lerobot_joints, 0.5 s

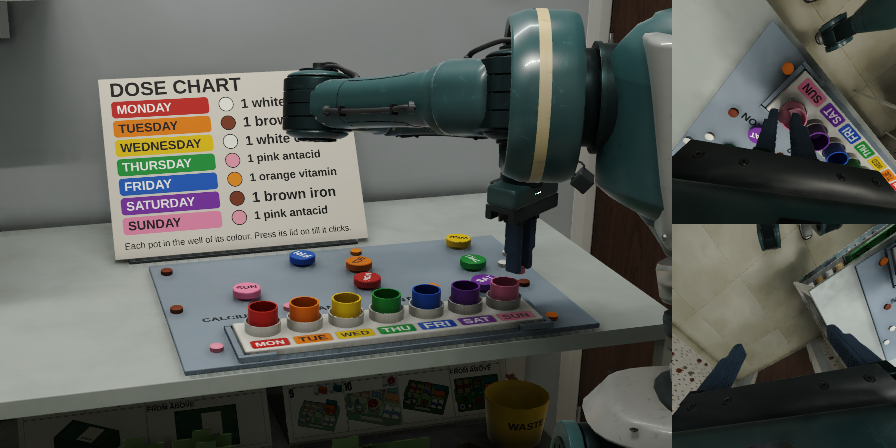R joints 95 40 -84 114 -83 96 -105, 396 -129 239, 0 0 -100, 0 100 0, 110. L joints 73 53 -90 121 -106 83 -59, 372 191 82, 1 -1 -100, -79 61 -1, 17. Torso joints 414. Base. Camera -1117 333 641, 94 7 -32, 8 -100 1
{"right_j1.pos": 94.7, "right_j2.pos": 39.8, "right_j3.pos": -84.3, "right_j4.pos": 114.2, "right_j5.pos": -83.1, "right_j6.pos": 96.4, "right_j7.pos": -105.0, "right_grip.pos": 100, "left_j1.pos": 72.7, "left_j2.pos": 52.6, "left_j3.pos": -89.7, "left_j4.pos": 120.6, "left_j5.pos": -106.3, "left_j6.pos": 83.3, "left_j7.pos": -58.8, "left_grip.pos": 15, "t1.pos": 413.5, "forward.pos": 0.0, "left.pos": 0.0, "turn_left.pos": 0.0}

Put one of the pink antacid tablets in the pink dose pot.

{"right_j1.pos": 94.7, "right_j2.pos": 39.7, "right_j3.pos": -84.3, "right_j4.pos": 114.3, "right_j5.pos": -83.1, "right_j6.pos": 96.4, "right_j7.pos": -104.9, "right_grip.pos": 100, "left_j1.pos": 71.6, "left_j2.pos": 56.1, "left_j3.pos": -91.2, "left_j4.pos": 121.3, "left_j5.pos": -107.7, "left_j6.pos": 80.9, "left_j7.pos": -61.1, "left_grip.pos": 14, "t1.pos": 413.6, "forward.pos": 0.1, "left.pos": 0.0, "turn_left.pos": 0.0}
